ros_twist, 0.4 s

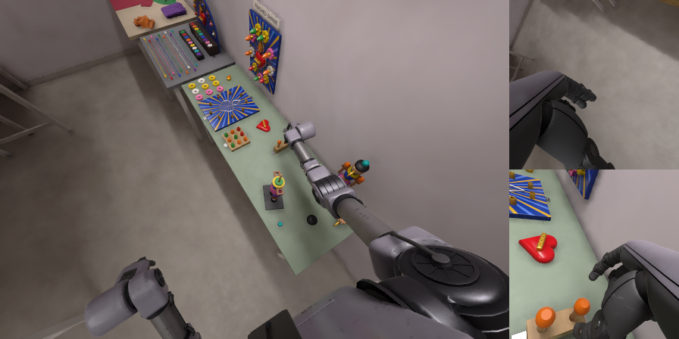R 631 -467 125, 12 17 -98, 79 -62 -1, 38, tips 15 12 124, 24 86 126, 5 43 74, -11 40 66, -27 38 59. L 276 329 274, -34 28 -90, -93 1 36, 96, tips 15 12 123, 26 -105 124, 5 -106 125, -16 -106 122, -40 -102 103. Base. Head -28 66. Camera 213 -28 935, 36 -19 -91, -47 -88 0

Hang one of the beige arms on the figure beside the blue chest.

right_twist: {linear: {x: 0.001, y: 0.000, z: -0.025}, angular: {x: 0.00, y: 0.00, z: 0.00}}
right_gripper: {position: 0.025}
right_thumb: {thumb_x: 0.000, thumb_y: 0.002, thumb_z: 0.000}
right_index: {index_x: -0.001, index_y: -0.021, index_z: 0.000}
right_middle: {middle_x: 0.000, middle_y: 0.000, middle_z: 0.000}
right_ring: {ring_x: 0.000, ring_y: 0.000, ring_z: 0.000}
right_little: {little_x: 0.000, little_y: 0.000, little_z: 0.000}
left_twist: {linear: {x: 0.000, y: 0.000, z: 0.000}, angular: {x: 0.00, y: 0.00, z: 0.00}}
left_gripper: {position: 0.096}
left_thumb: {thumb_x: 0.000, thumb_y: 0.000, thumb_z: 0.000}
left_index: {index_x: 0.000, index_y: 0.000, index_z: 0.000}
left_middle: {middle_x: 0.000, middle_y: 0.000, middle_z: 0.000}
left_ring: {ring_x: 0.000, ring_y: 0.000, ring_z: 0.000}
left_little: {little_x: 0.000, little_y: 0.000, little_z: 0.000}
cmd_vel: {linear: {x: 0.000, y: 0.000}, angular: {z: 0.000}}
head: {pan: 0.00, tilt: 0.00}
